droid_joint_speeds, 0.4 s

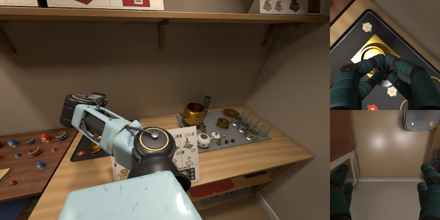R joints 25 127 -16 103 -54 95 91, 328 -477 1206, 0 0 -100, 0 100 0, 112, tips 19 -66 131, 19 66 131, -19 66 131, -19 -66 131. L joints 81 144 -119 55 -81 49 -45, -251 767 940, -27 31 -91, 75 66 0, 0, tips 19 6 131, 19 -7 130, -19 -12 131, -19 12 131. Torso joints 741. Base. Head 78 36. Camera 67 87 1457, 17 79 -59, 98 -21 0

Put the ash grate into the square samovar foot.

[0.00, 0.00, 0.00, 0.00, 0.00, 0.00, 0.00, 0.00, 0.000, 0.000, 0.000, 0.000, 0.000, 0.000, 0.000, 0.000, 0.000, 0.000, 0.000, 0.000, 0.24, -0.08, -0.06, -0.45, 0.12, 0.02, -0.41, 1.00, 0.000, 0.000, 0.000, 0.000, 0.000, 0.000, 0.000, 0.000, 0.000, 0.000, 0.000, 0.000, -0.001, 0.000, 0.000, 0.000, 0.00, 0.00]
